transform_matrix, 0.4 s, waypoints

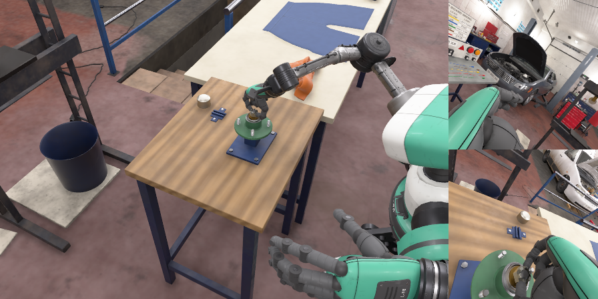R 588 -244 983, 1 1 -100, 76 -65 0, 11, tips 17 28 107, 17 64 108, 7 44 64, -10 42 57, -21 41 52. L 400 381 1323, 73 -64 -25, -68 -71 -17, 96, tips 15 12 123, 21 -106 124, 4 -106 125, -13 -107 122, -28 -104 102. Base. Camera 440 675 1763, 19 -68 -71, -97 -25 -1
right matrix: 0.653 0.757 0.005 0.588 0.757 -0.653 0.012 -0.244 0.013 -0.004 -1.000 0.983; gripper: 0.011; thumb: 0.017 0.028 0.107; index: 0.017 0.064 0.108; middle: 0.007 0.044 0.064; ring: -0.010 0.042 0.057; little: -0.021 0.041 0.052
left matrix: 0.072 -0.681 0.728 0.400 -0.291 -0.713 -0.638 0.381 0.954 -0.166 -0.250 1.323; gripper: 0.096; thumb: 0.015 0.012 0.123; index: 0.021 -0.106 0.124; middle: 0.004 -0.106 0.125; ring: -0.013 -0.107 0.122; little: -0.028 -0.104 0.102
base: 0.000 0.000 0.000

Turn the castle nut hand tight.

right matrix: 0.914 0.405 0.002 0.588 0.405 -0.914 0.000 -0.240 0.002 0.001 -1.000 0.983; gripper: 0.000; thumb: 0.018 0.037 0.102; index: 0.020 0.053 0.103; middle: 0.007 0.044 0.063; ring: -0.011 0.042 0.056; little: -0.021 0.041 0.051
left matrix: 0.072 -0.682 0.728 0.401 -0.291 -0.712 -0.639 0.382 0.954 -0.165 -0.250 1.322
